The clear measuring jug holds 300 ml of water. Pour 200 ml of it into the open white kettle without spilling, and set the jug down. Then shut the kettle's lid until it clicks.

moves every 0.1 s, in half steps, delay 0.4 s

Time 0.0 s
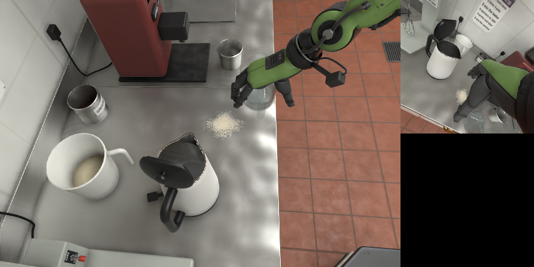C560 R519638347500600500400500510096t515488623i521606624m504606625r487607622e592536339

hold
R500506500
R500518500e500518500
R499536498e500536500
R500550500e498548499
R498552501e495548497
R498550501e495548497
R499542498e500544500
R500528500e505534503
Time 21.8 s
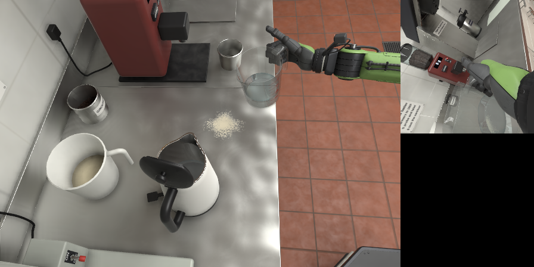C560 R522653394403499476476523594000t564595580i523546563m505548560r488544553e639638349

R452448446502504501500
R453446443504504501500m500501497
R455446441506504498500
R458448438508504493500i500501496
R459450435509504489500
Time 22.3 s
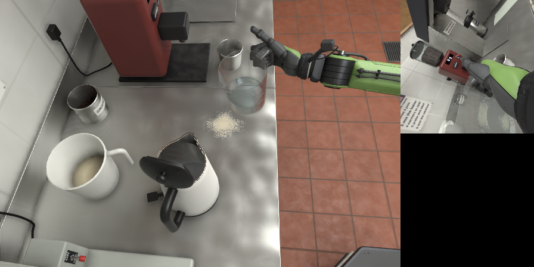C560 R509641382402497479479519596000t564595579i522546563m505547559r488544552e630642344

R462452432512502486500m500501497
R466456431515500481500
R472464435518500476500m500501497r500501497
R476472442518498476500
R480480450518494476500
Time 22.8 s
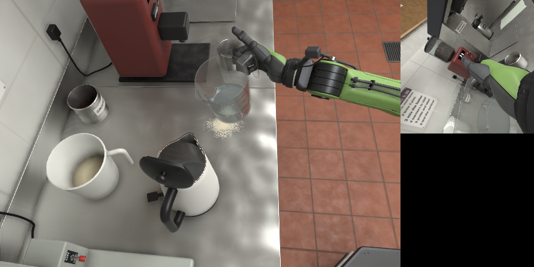C560 R496627364402509483484510598000t565595579i522545562m505547559r488544552e616646336

R484484455520494475500
R487490458520492475500m500501497
R488494460518490476500
R489496464516490476500
R491496469514490479500
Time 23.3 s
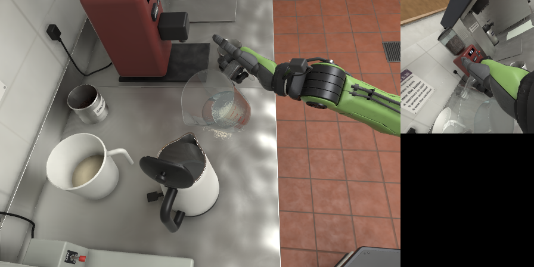C560 R491622352406531484482498598000t565595579i522545562m505547559r488543551e604646327

R493498477512492484500
R495498485507494488500
hold
R501498496
hold
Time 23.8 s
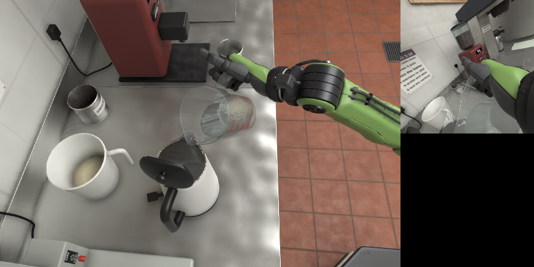C560 R488622344415551483473487596000t565595579i522545562m505547559r488543551e596644322

hold
hold
hold
hold
hold
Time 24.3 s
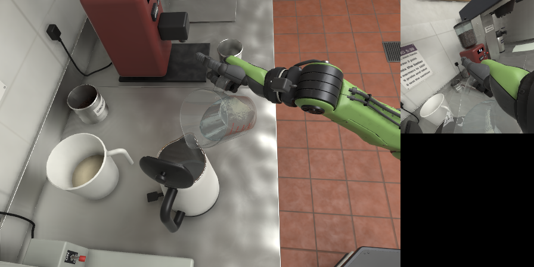C560 R488623344417553483472487595000t565595579i522545562m505547559r488543551e595644321

hold
hold
R488502502503498495500
R475508506506496494500
R471508502508494491500
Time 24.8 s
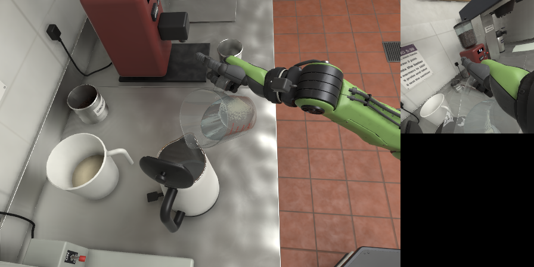C560 R488623343417553483472487595000t565595579i522545562m505547559r488543551e595644321

R475506501508494491500
R481502500508494491500
R487500498508494491500
R489494497508494491500
R491494497508494491500m500501497
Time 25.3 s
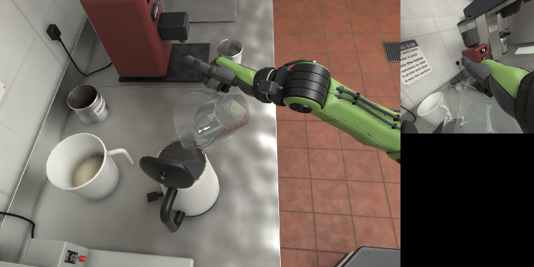C560 R482625345420558483468483593000t565595579i522545562m505547558r488543551e591641319

R492494494508494493500
R492494494508494491500
R492494494508494491500i501501496
R492492494508494493500
R492494494510494491500
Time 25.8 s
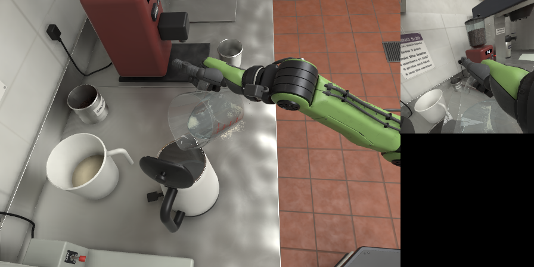C560 R479625344425564484463478590000t565595579i522545561m505547558r488543551e587638317

R492494494510494491500
R494494494508494493500
R496496493506496494500
R496494493505496494500
R494494495505496494500
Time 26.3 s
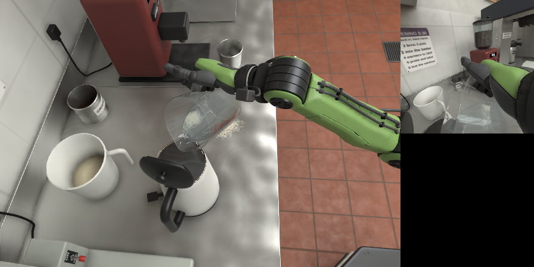C560 R476625343431571486456474586000t565595579i522544561m505547558r488543551e584635316

R494494495507496496500
R496494495507496496500
R496494495506496494500
R496492495506496494500
R494492495507496496500
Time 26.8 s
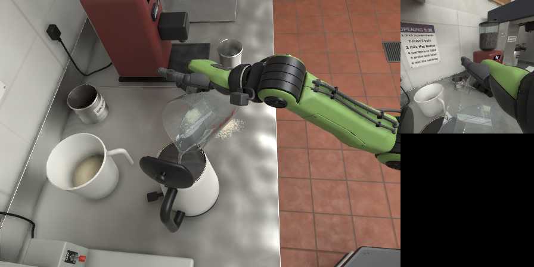C560 R474624342434574487451471582000t565595579i522544561m505546558r488543551e582634315

R494494495507496496500
R496494493505496494500
R496492493505496494500
R496492493507494496500
R496492495507494496500
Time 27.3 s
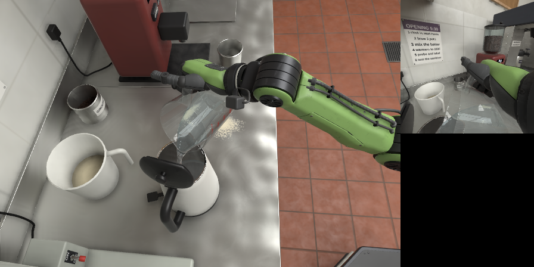C560 R472624341438577489446468578000t565595579i522544561m505546558r488543551e580632314

R499494496505496496500
hold
hold
hold
hold
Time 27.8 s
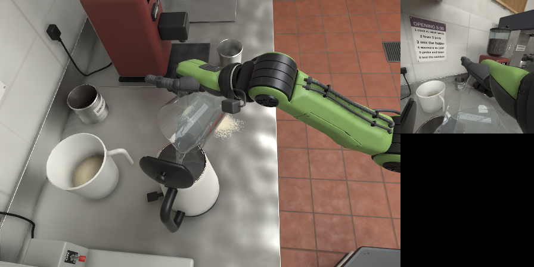C560 R471623339440580490443466575000t565595579i522544561m505546558r488543551e578630313

hold
R501498502
hold
hold
hold
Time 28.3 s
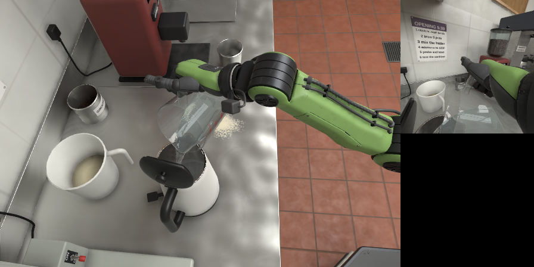C560 R471623339440580490443466575000t565595579i522544561m505546558r488543551e578630313

hold
hold
hold
hold
hold
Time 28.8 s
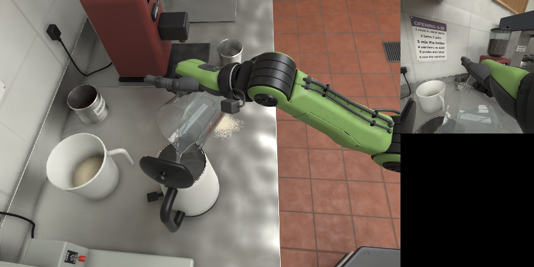C560 R471623340440580490443466575000t565595579i522544561m505546558r488543551e578629313

hold
hold
hold
hold
hold
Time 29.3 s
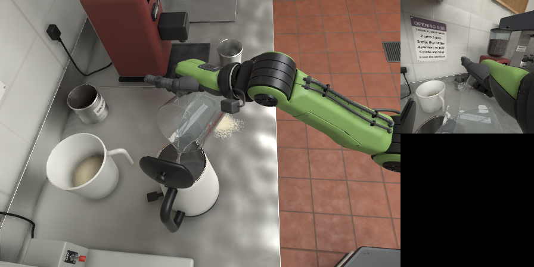C560 R471623340440580490443466575000t565595579i522544561m505546558r488543551e578629313

hold
hold
hold
hold
hold
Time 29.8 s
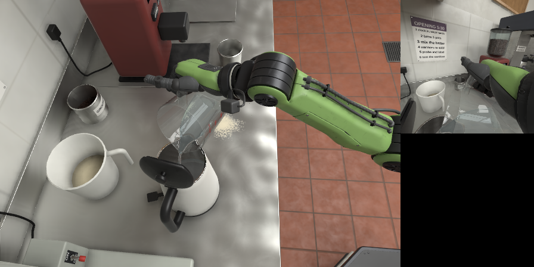C560 R471623340440580490443466575000t565595579i522544561m505546558r488543551e578629313

hold
hold
R502496499501500498500
hold
hold
